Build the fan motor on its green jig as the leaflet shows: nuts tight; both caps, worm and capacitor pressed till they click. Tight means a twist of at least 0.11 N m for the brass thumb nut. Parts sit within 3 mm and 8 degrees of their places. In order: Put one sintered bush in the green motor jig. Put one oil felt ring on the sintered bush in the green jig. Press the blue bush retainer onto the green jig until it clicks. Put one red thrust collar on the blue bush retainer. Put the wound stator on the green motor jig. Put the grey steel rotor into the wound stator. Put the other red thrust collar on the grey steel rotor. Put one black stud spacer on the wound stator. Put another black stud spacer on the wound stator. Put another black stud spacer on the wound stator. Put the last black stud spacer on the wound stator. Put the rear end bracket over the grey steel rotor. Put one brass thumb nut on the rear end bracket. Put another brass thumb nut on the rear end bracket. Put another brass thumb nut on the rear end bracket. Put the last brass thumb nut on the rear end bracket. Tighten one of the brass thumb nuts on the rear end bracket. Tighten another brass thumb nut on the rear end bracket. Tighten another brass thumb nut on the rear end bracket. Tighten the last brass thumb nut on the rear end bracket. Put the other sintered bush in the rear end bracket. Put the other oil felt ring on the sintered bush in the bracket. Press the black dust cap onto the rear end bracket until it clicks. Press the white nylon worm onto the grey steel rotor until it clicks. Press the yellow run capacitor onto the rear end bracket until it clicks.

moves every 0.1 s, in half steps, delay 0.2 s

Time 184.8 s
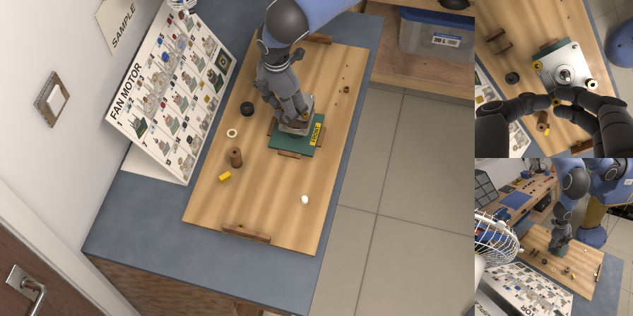C560 R498797445499600500568501427002t500485658i515510659m485510660e599679480

Rt500496500i500508500m500507500
Rt500495501i500509501m500508500
Ri500508501m500507500
Rt500498500i500503500m500503500
Ri500501500
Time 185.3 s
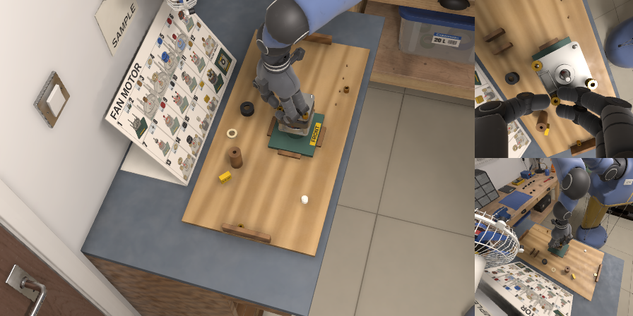C560 R498797445499600500568501427015t500481659i515518660m485518660e599679480

hold
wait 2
R501472496
R498450488500496500500
R487458462500486500500
R476488433500478500500
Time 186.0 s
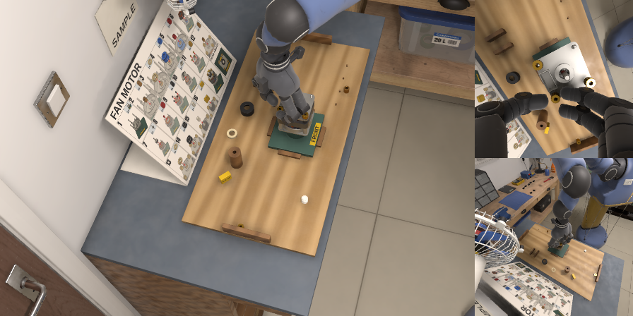C560 R498791443499600500570501428016t500480658i515519660m485519660e600676478

R464524409500468500500
R460546395500464500500
R459554389500462500500
R459554389498460502500
R461552389498460502500
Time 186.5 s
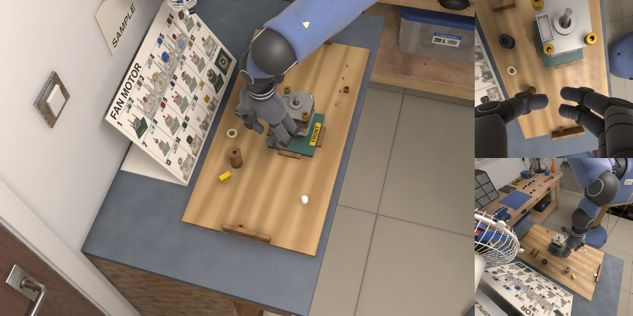C560 R488799421500600501586500449016t500480658i515519660m485519660e583673462

R461552389498460502500
R461550393496462503500
R463548405496466503500
R473542427498474502500
R484536452498484502500
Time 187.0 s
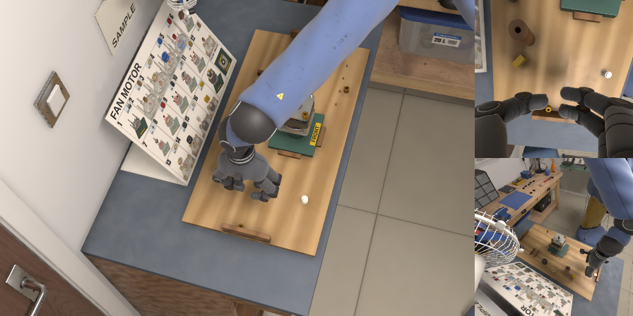C560 R476813393500600501598500482016t500480658i515519660m485519660e563675440

R492530475496490503500
R498524490
R501512496
hold
hold
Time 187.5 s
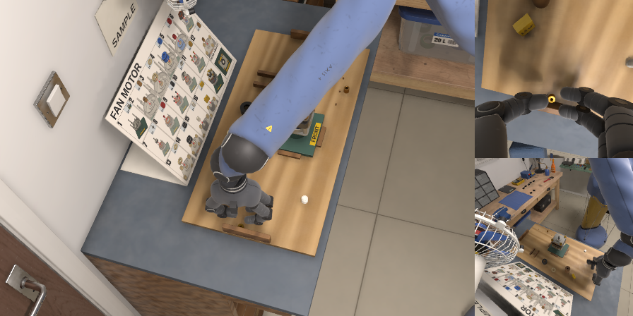C560 R473822386499600500600501491016t500480658i515519660m485519660e558678435

hold
hold
R502496500
hold
R502496500
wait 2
R502510500
R502524498
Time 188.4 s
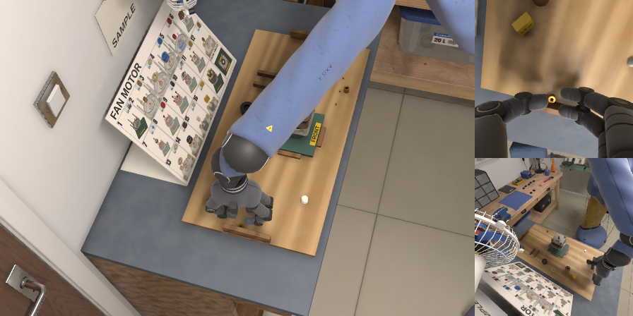C560 R473821386499600500600501491016t500480658i515519660m485519660e558678435

R502532498
R502528498
R504524499
R504518499
hold
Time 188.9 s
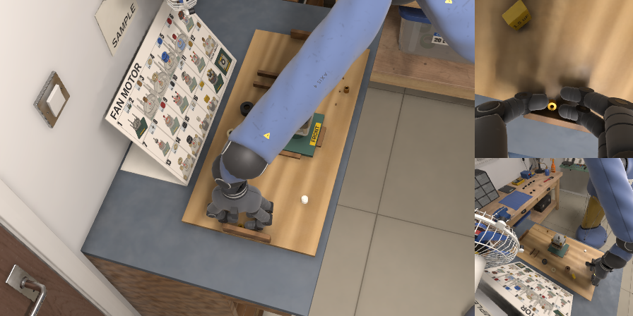C560 R473829386499600500600501491016t500480658i515519660m485519660e555682435

hold
hold
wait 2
R504496497t500504500i500496500m500496500
Rt500505500i500495500m500495500
Rt500505500i500495500
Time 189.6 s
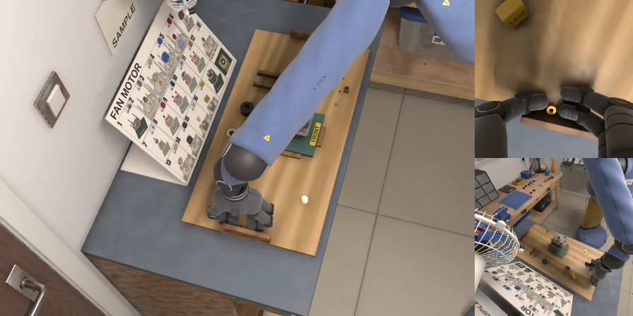C560 R473831385499600500600501491013t500482658i515517660m485517660e554683435

Rt500504500i500495500m500495500
Rt500500501i500495500m500499500
Rt500498500i500495500
Ri500495500m500501500
Rt500502499i500500499m500498500
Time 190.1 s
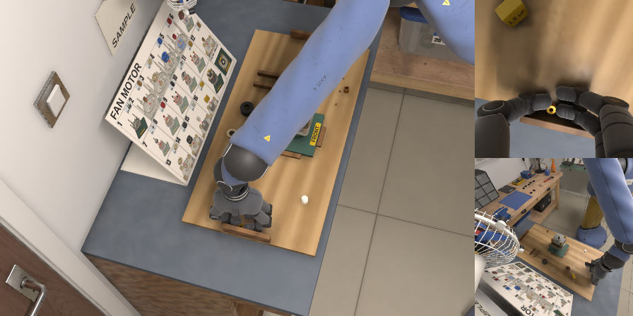C560 R473830385499600500600501491005t500484659i515510660m485514660e554683435

Ri500501499m500498499
Rt500503499m500497499
hold
hold
hold
R502496498
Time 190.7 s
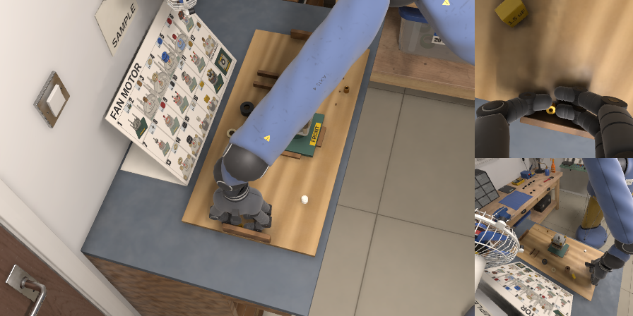C560 R473831386499600500600501491003t500486658i515510659m485513660e554683435

hold
hold
hold
R504494499
R505494503
